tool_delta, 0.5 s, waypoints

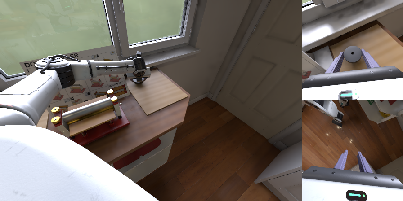R 440 301 0, 0 100 0, 28 0 96, 40. L -86 454 656, -12 74 66, 99 0 17, 71. Head 30 45. Camera 1362, 0 71 71, 100 0 0

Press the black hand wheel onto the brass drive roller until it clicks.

R500500500 L471496436480449536490
